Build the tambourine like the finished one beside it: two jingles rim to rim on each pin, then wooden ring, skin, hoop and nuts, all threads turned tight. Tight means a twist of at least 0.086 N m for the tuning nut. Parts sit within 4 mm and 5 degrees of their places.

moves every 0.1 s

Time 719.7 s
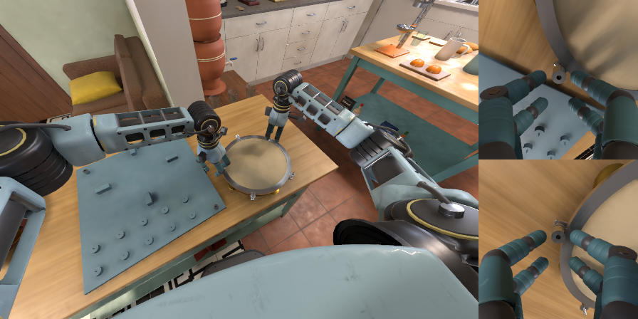C554 R539619368500600500468500405025t519480631i519521631m481521631r481480631e587575309 L480619329500600500591500459026t519521631i519479631m481479631r481521631e420546285 E482554

R498499488500430500500 L510499496500428500500
R500499487500430500500 L511499499500428500500e510498503
R503499488500430500500 L510499501500429500500e511496503
R504499489500430501500 L510500503500429500500
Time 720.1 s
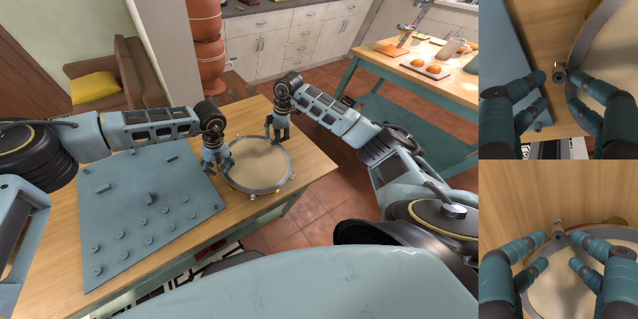C554 R539619364500600500544500410025t519479631i519521631m481521631r481480631e590573308 L484619329500600499593500537026t519521631i519479631m481479631r481521631e423545286 E482554

R507499490500430500500 L509500505500429500500
R508499491500430500500 L507499507501429500500
R509499493500430500500 L505499508501429500500
R510499495499430500500 L504499509500429500500
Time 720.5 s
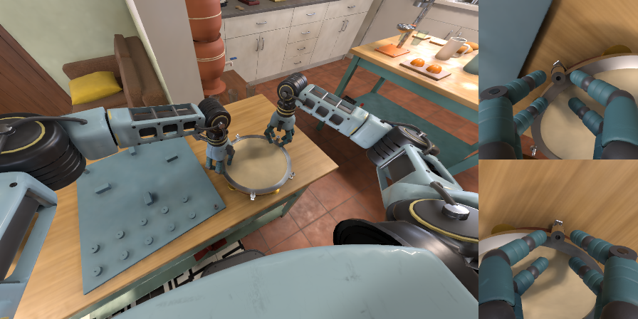C554 R541618362500600500595500468025t519480631i519521631m481521631r481480631e594570307 L486618332500600500538500592026t519521631i519479631m481479631r481521631e426544287 E482554

R510499498500430500500 L501499510500428500500
R511499500500430500500 L499500510500428500500
R510499502500430500500 L497500509500429500500
R509499504500430500500 L495499509501429500500
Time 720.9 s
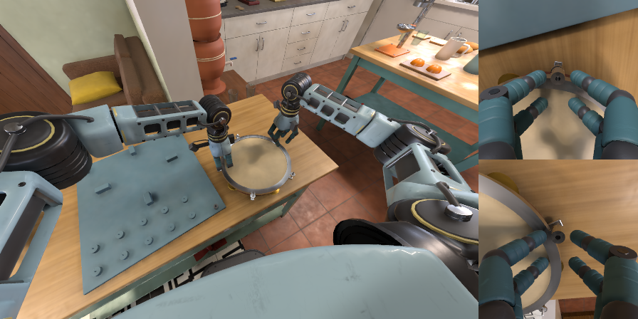C554 R544618362500600499593500536025t519479631i519521631m481521631r481480631e596568306 L486618335500600499469501595026t519521631i519479631m481479631r481521631e429544287 E482554

R508499506500430500500 L493499507501429500500
R507499507500430500500 L491499506500429500500
R505499508500430500500 L490500504500429500500
R503499509500430500500 L489500503500429500500
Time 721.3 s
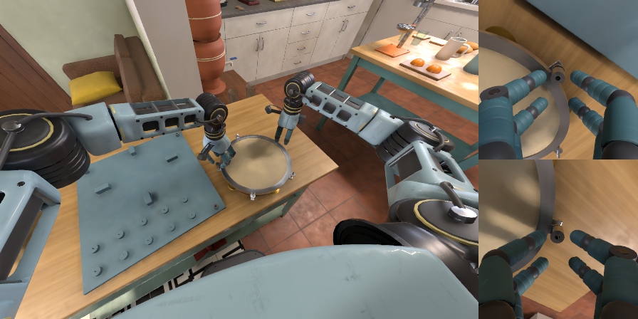C554 R547618365500600500532500595025t519480631i519521631m481521631r481480631e597566306 L484618338500600500407500536026t519521631i519479631m481479631r481521631e429543287 E482554

R500499509500430500500 L488499501500429500500e497493499
R499499509500433500500 L488499499500432500500e496490498
R498499506501451500500 L491499498500451500500e498492499
L495499497500472500500e498497499
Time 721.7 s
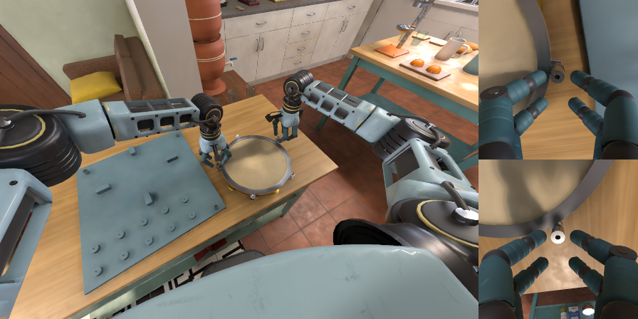C554 R547619368501600500466500594025t519480631i519521631m481521631r481480631e595566308 L481619338500600500405500469026t519521631i519479631m481479631r481521631e428541287 E482554

L498499498
hold
R500499499500499500500
hold
hold
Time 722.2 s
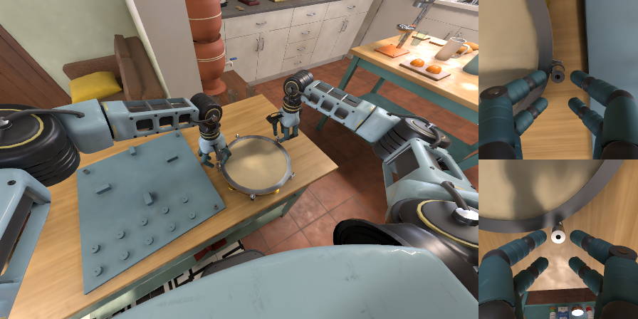C554 R547619368500600500461500592025t519480631i519521631m481521631r481480631e595565308 L480619338500600500407500464026t519521631i519479631m481479631r481521631e427541287 E482554

hold
R499500500t500504500i500496500m500496500r500504500 L500501498t499496500i500505500m500504500r500495500
R499502500 L501503498
R499502500500501500500m500496500r500504500 L501503499500501500500i500505500m500504500r500495500
R500501499500502500500t500504500i500496500m500496500r500504500 L501502499500502500500t500496500i500505500m500504500r500495500
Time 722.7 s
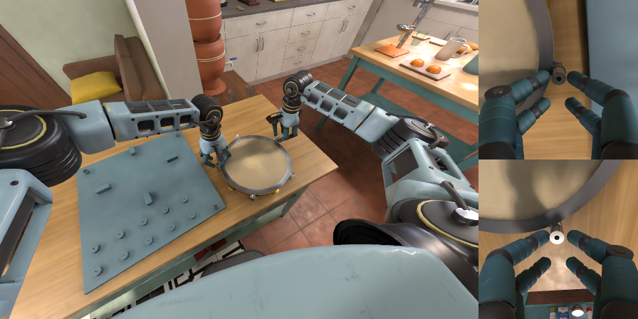C554 R547620368500600500461500592018t519483631i519518631m481517631r481483631e595566308 L481620338500600500407500464018t518517631i519483631m481483631r481516631e428541287 E482554

R500500498500507500500i500496500m500496500r500504500 L501500499500507500500t500496500i500505500m500504500r500496500
R500499496500514500500t500499500i500496500m500496500r500504500 L502500499500514500500m500504500
R500499494500532500500t500501500i500499500m500499500r500501500 L504500499500532500500t500497499i500506498m500505498r500494498
R500499491500549500500t500506498i500493497m500493497r500508497 L507500499500550500500t500490495i500517492m500516493r500484492
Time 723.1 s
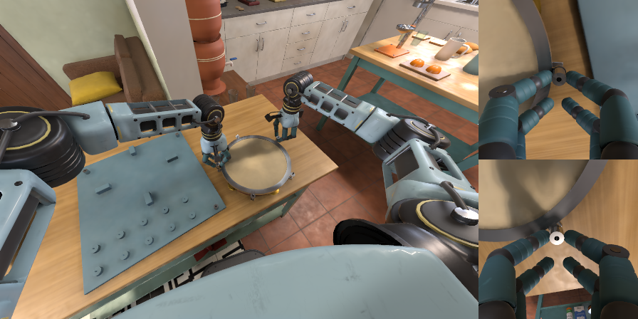C554 R547620367500600500482500598014t519484631i519514631m481513631r481487631e595566308 L482620338500600500401500485012t518515631i519487631m481488630r481511630e428542287 E482554

R499499489500562500500t500514494i500481491m500481491r500519491 L509500498500563500500t500483492i500526485m500524487r500475486
R498499488500568500500t500521490i500472484m500473484r500527484 L510499497501569500500t500485493i500524487m500519490r500481489
R496499488500570499500t500518492i500474486m500479488r500521488 L510499495500571499500t500485494
R494499489500571500500m500482489r500518489 L509499492500571499500i500523488m500515492r500485492
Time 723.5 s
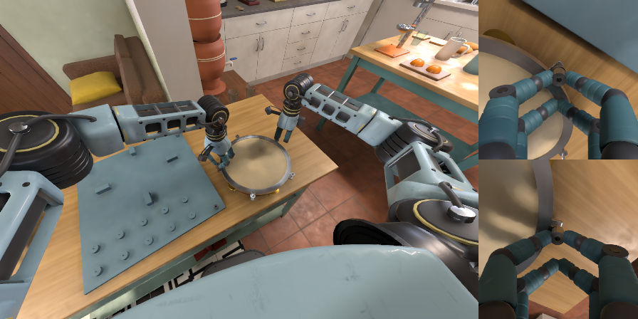C554 R547620364501600500554500584009t519487630i519512630m481506627r481495627e597567306 L485620337500600500418500557009t518513630i519488630m481494628r481505627e430544287 E482554

R492499490500571500500i500476487m500483490r500517490 L507499490500571500500t500486494
R490499492500571500500t500516493i500477488m500484491r500516491 L506499489500571500500
R489499494500570500500t500515493 L504499488500572500500i500522489m500514492r500486492
R488499496500570500500t500515494i500478489m500484492 L502499488500572500500
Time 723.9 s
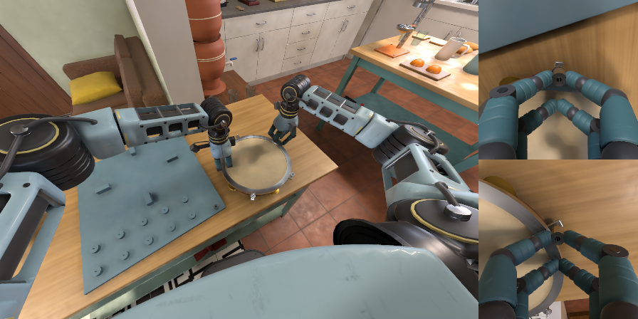C554 R544620362500600499595500531009t519487630i519512630m481506627r481495627e596569306 L487620334500600500474500597009t518513630i519488630m481494628r481505628e429545287 E482554

R488499499500570500500 L499499488500572500500t500487495i500521490m500513493r500486493
R488499500500571500500m500485492r500515492 L497499488500572500500
R489499503500571500500t500514494i500478489 L495499488500571500500r500487493
R490499505500571500500t500513495i500479490m500487493r500513493 L493499489500571500500t500488495m500513494
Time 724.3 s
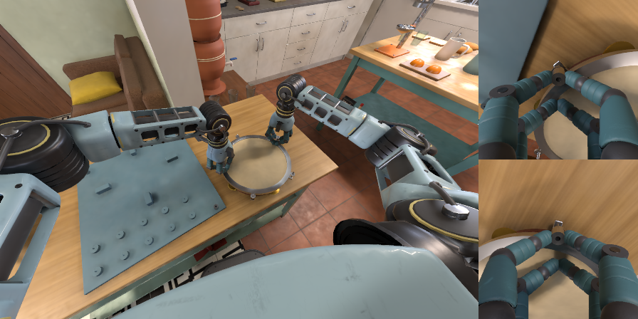C554 R540620363499600499584500445009t519487630i519512630m481506628r481495628e593571307 L486620331500600500560500580009t519513630i519488631m481494628r481505628e426546287 E482554

R492499506500570500500t500512495i500480491 L491499491500572500500i500520490m500512494r500488493
R493499507500570500500i500481491m500488494r500512494e486511504 L490499493500572500500
R495500509500570499500t500512495i500482491m500489494r500511494 L489499495500572500500t500489495m500511494r500489494
R497500509500571499500i500482492m500489495 L488499497500572500500t500489496i500519491
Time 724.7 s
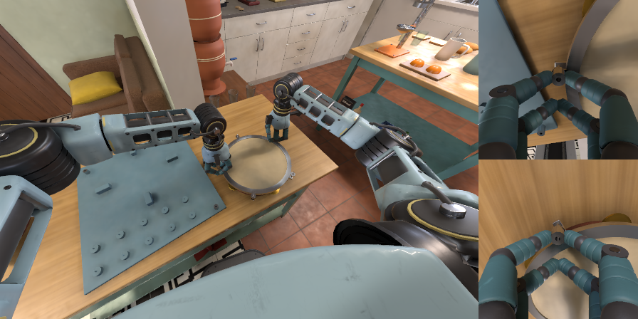C554 R538620365499600499521499402009t519487630i519512630m481506628r481495628e590574308 L483620329500600500599500512009t519513630i519488631m481494628r481505628e423546286 E482554

R500500510500571499500t500511496i500483492m500490495r500510495 L488499499500572500500
R502499509501571500500 L489500501500571500500e494501498
R504499509501571500500 L490500503500571500500e497501499
R506500508501570500500 L491500505500571500500e499501500
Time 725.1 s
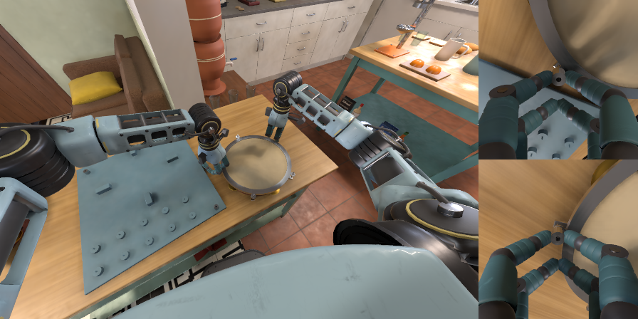C554 R539620369499600500444500417009t519487630i519512630m481506628r481495628e587576309 L480620330500600500578500438009t519513630i519488631m481494628r481505628e420547285 E482554

R508500506500570500500 L492499507500572500500t500490496i500518492m500510495r500490495
R509499505500570500500t500510496i500484493m500491496r500509496 L494499508500572500500
R510500503500571500500 L496500509500572500500i501517492m500509496r500491496
R511500501500571500500t500509496i500485493m500492496r500508496 L498500510500572500500i501517492
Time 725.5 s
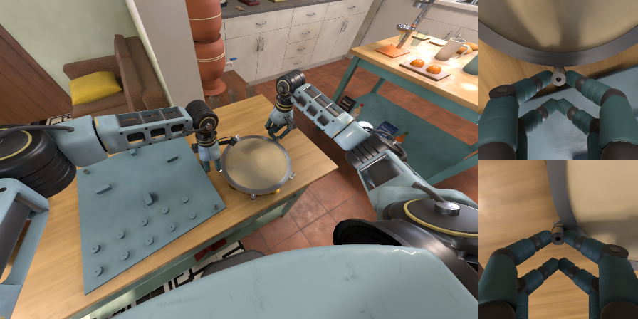C554 R542620371499600501402499481009t519487630i519513630m481506628r481494628e586578308 L478620333500600500509500400009t519513630i519488631m481493628r481505628e420548285 E482554

R511500498500571499500 L500500510500572500500i501517492
R510500497500567499500 L502499509500568500500
R507499496500548499500 L502499506500550500500
R504499497500527500500t500510496i500483492m500491495r500510495
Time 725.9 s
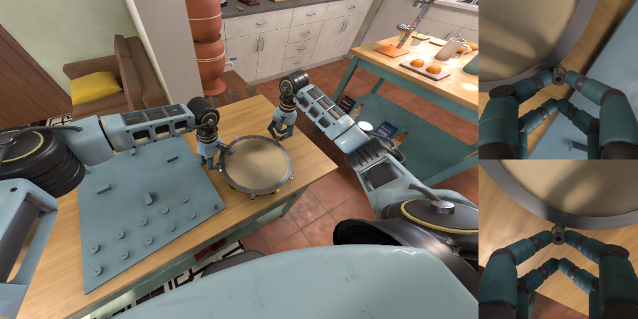C554 R545620370500600500411500546009t518487630i519513630m481506628r481494628e586580307 L479620336500600500444500417010t519513630i519488631m481493628r481505628e422549286 E482554

L500500500t499491497i501516493m500508496r500492496
Ri500481491m500490494 L499500499501504500500
Rm500490495 Li501516493
Rr500511494 Li501516493
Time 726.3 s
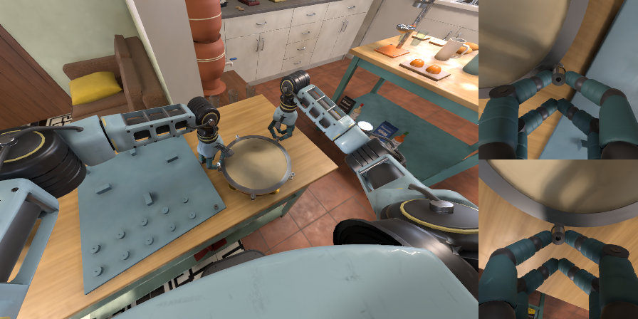C554 R545620370500600500414500551009t518487630i519513630m481506628r481494628e586581307 L479620336500600500439500420010t518513630i519487631m481493628r481505628e423549286 E482554

Li501516493
Rt500505498i500490496m500495497r500506497 L499499498500499500500t500496498i501508497m500504498r500496498
R499498499500498500500t500499500i500501500m500499500r500499500 L499498498500498500500t501500500i500501500m500499500r500499500
R499497499500494500500t500498500i500502500m500502500r500498500 L498497498500494500500t500502500i500498500m500498500r500502500
R498495499500488500500t500496500i500504500m500504500r500496500 L498496497500488500500t500504500i500496500m500496500r500504500
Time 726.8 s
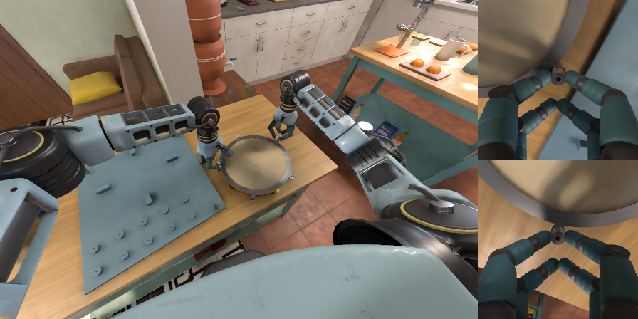C554 R545620370500600500413500549013t518486630i519515630m481507628r481493628e586581307 L479620336500600500441500419013t519514631i519486631m481491629r481506629e422549286 E482554

R495495500501475500500t500494500i500506500m500509501r500491501 L497495495500475500500t500507500i500493499m500492501r500511501
R492496500501458500500i500506500m500510502r500489502 L497496492500457500500m500491502r500512502
R490497500501443500500i500504500m500509502r500490502e496495506 L497498490500442500500i500496500m500492502r500510502
R489499498500435500500t500498501m500507502 L498499488500434500500m500494501r500507501
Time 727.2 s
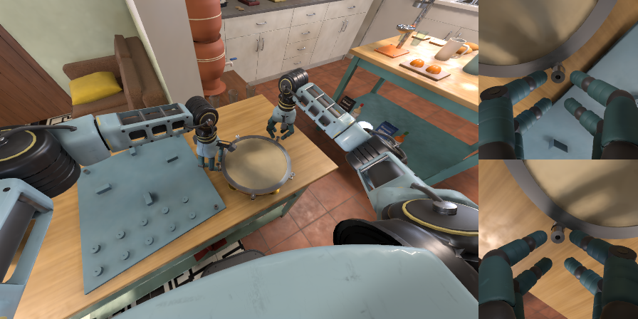C554 R543619371500600501401500512024t518480630i519521630m481516630r481483630e586579308 L478619334500600500477500403025t519521631i519480631m481483630r481517630e421548285 E482554

R489499497500431500500r500496501 L501499488500430500500m500496501r500504501e496494498
R490499495500430500500i500500501 L503499488500429500500
R491499493500430500500 L505499489500429500500
R492499491500430500500 L506499489500429500500
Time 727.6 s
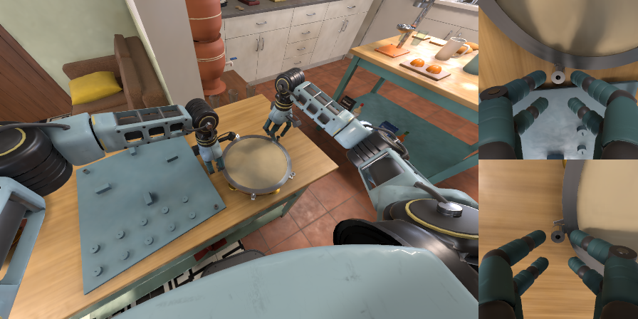C554 R540618370499600500421500439026t518479631i519521631m481520631r481480631e586576309 L479618331500600500553500415026t519521631i519479631m481480631r481520631e420546285 E482554

R493499489500430500500 L507500491500429500500
R495499489500430500500m500501500 L509500493500429500500
R497499488500430500500 L510500496500429500500
R499499488500430500500 L511499498500428500500
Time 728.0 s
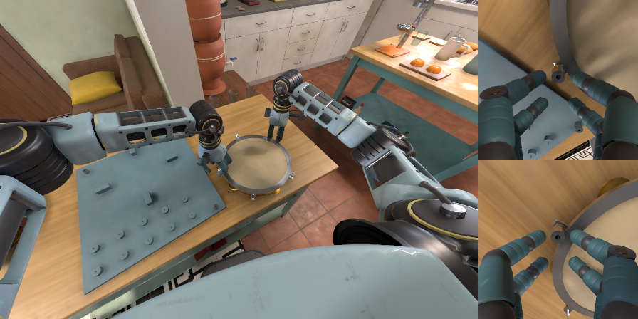C554 R538618367499600500487500401026t518479631i519521631m481521631r481480631e588574309 L482619329500600500598500478026t519521631i519479631m481480631r481520631e421545285 E482554

R502499488500430500500 L511499500500428500500
R503499488500430500500 L510499501500429500500
R505499489500430500500 L509500504500429500500e514495504
R507499491500430500500 L508500506500429500500e514497504
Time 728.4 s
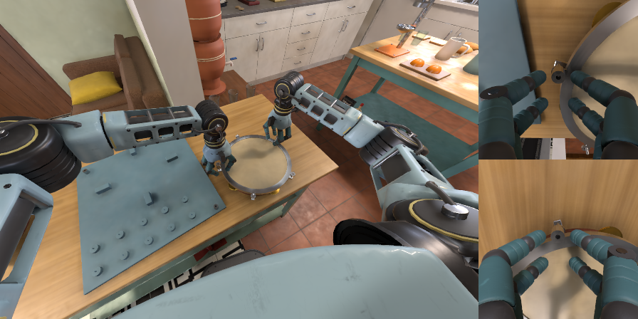C554 R539618364500600500561500421026t518479631i519521631m481521631r481480631e591572308 L485619329500600499584500555026t519521631i519479631m481480631r481520631e424545286 E482554

R509499492500430500500 L506499508501429500500
R510499494500430500500 L505499508501429500500
R510499496500430500500 L502499509501429500500
R510499499500430500500 L501499510500429500500
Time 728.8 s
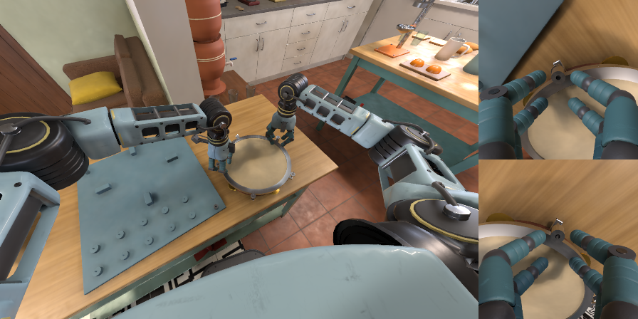C554 R542619362500600500599500487026t518479631i519521631m481521631r481480631e595569307 L487619332500600500520500598026t519521631i519479631m481480631r481520631e428544287 E482554

R510499501499430500500 L498499510500428500500
R510499503499430500500 L496499509500428500500
R509499505500430500500 L494500508500429500500
R508499506500430500500 L492500507500429500500
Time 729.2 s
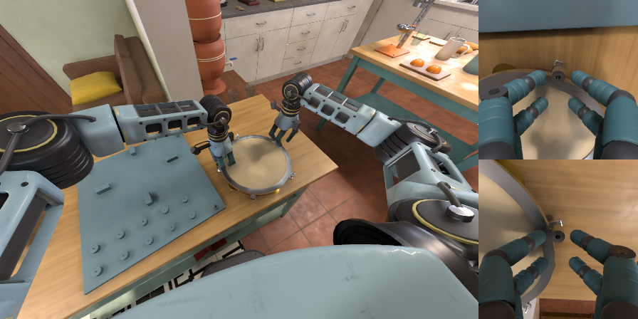C554 R545619363501600499585500553026t518479631i519521631m481521631r481480631e597567306 L486619336500600500451500587026t519521631i519479631m481480631r481520631e430544287 E482554

R506499507500430500500 L490500505500429500500
R504499509500430500500 L489499504500429500500
R501499509500430500500 L488499502500429500500e498492499
R499499510500430500500 L488499499500429500500
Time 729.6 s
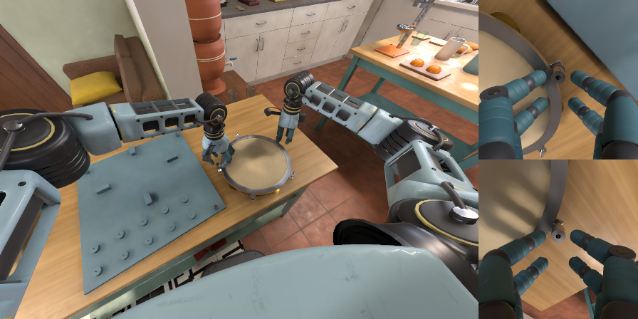C554 R548619366501600500513500599026t518479631i519521631m481521631r481480631e596566307 L483619338500600500401500517026t519521631i519479631m481480631r481520631e429543287 E482554

R498499508500442500500 L490499498500441500500
R499499505500462500500 L493499498500462500500
hold
hold
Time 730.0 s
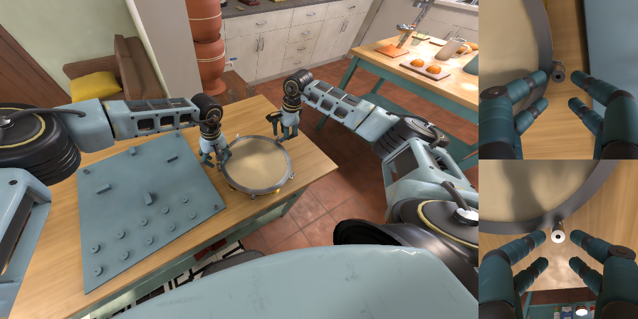C554 R547619368501600500463500593026t518479631i519521631m481521631r481480631e595565308 L481619338500600500406500466026t519521631i519479631m481480631r481520631e428540287 E482554

hold
hold
R500502499t500505500i500494500m500495500r500504500 L500502498t500496500i500505500m500505500r500495500
R500504499 L500504498
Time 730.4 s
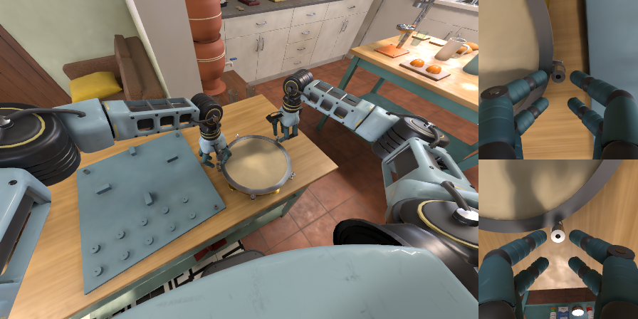C554 R547619368501600500461500592021t518481631i519519631m481519631r481481631e595565308 L481619338500600500407500464023t519519631i519481631m481481631r481519631e428540287 E482554

R500504499t500505500i500494500r500504500 L500504498i500505500
R499502499501501500500t500505500i500494500m500495500r500504500 Lt500496500i500505500m500505500r500495500
Rt500505500i500494500m500495500r500504500 Li500505500m500505500r500496500
Rt500505500i500494500r500504501 Lt500496500i500505500m500505500r500496500
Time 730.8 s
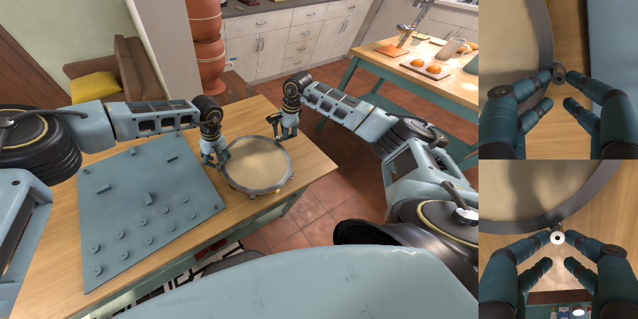C554 R547620368501600500462500593012t518486632i519513632m481514631r481486631e595566308 L481620338500600500407500464014t519515631i519486631m481487631r481513631e428541287 E482554

R499499498500501500500t500500499i500499499m500495500r500504500 L499500498500501500500t500501500i500501500m500505500r500495500
Rt500500499m500495500r500505500 Li500500499m500505500
Rr500505500 Lm500505500r500495500
Rm500495500r500505500 Lm500505500r500495500
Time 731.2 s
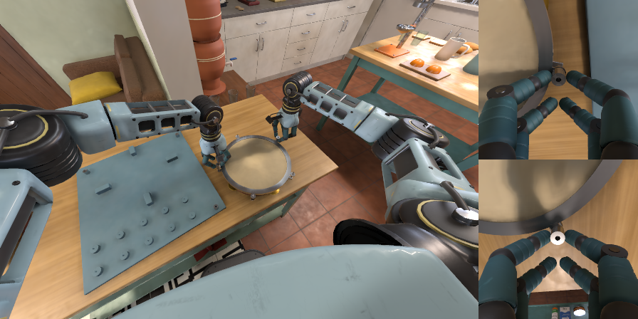C554 R547620368501600500463500593013t518485631i519514631m481509631r481491631e595566308 L481620338500600500406500465015t519517631i519485631m481493631r481508631e428541287 E482554

R500499498500502500500m500495500r500505500 L500499499501503500500m500504500r500495500
R500499498500506500500i500498499m500499499r500501499 L501499499501506500500t500496499i500507498m500506497r500494497
R500499497500513500500t500509497i500485494m500488494r500512494 L502499499500512500500t500488495i500520491m500518489r500482489
R500499495500521500500t500518492i500473486m500477485r500524485 L503499499500521500500t500480491i500530483m500529480r500472481
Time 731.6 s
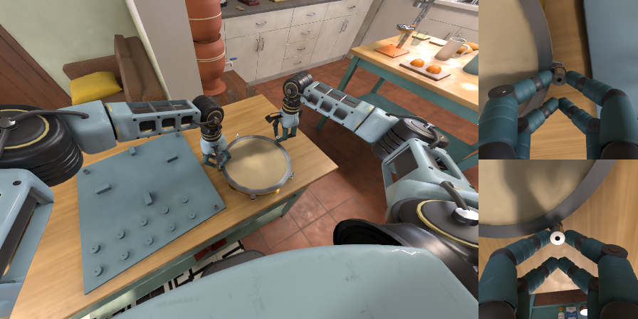C554 R547620368501600500471500596010t518486631i519512631m481506630r481494630e595566308 L481620338500600500404500473010t519514630i519488630m481495630r481506630e428541287 E482554

R500499492500537500500t500523488i500467480m500470479r500530479 L505499499500536500500t500483492i500527485m500526483r500474483
R500499490500552500500 L507499499500551500500i500527485m500527483r500474483
R498498488500563500500i500468480r500529480 L509499497500562500500t500483492i500528484m500527482r500473482
R497498488500568500500 L510499496500567500500t500481491i500530482m500529479r500471480
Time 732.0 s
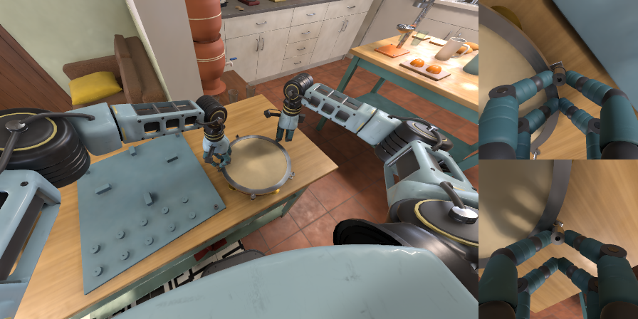C554 R547620365501600500527500596008t518488630i519512631m481505630r481495630e596566307 L484620338500600500404500528009t519513629i519488630m481496630r481505630e430543287 E482554

R495499489500570500500 L509499494500569500500i500530481r500471479
R493499490500571500500 L508499492500569500500
R491498491500571500500 L507499490500569500500
R490499493500571500500 L505499489500569500500
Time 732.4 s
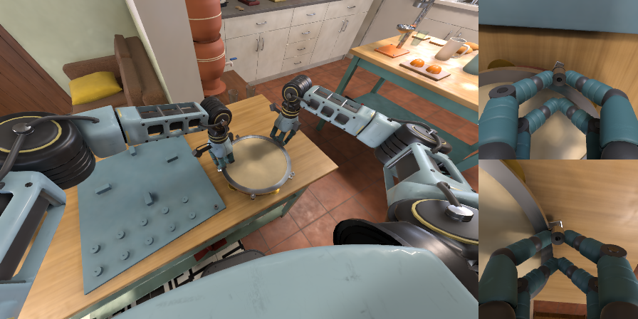C554 R545620362500600499587500549008t518487630i519512631m481505630r481495630e597568306 L487620335500600500451500587009t519513630i519489630m481496630r481505630e430544288 E482554

R489499495500571500500 L503499488500569499500
R488499497500571500500 L501499487500569499500
R488499500500571500500e489511504 L499499487500569500500
R489499502500571500500e487513504 L497499488500569500500
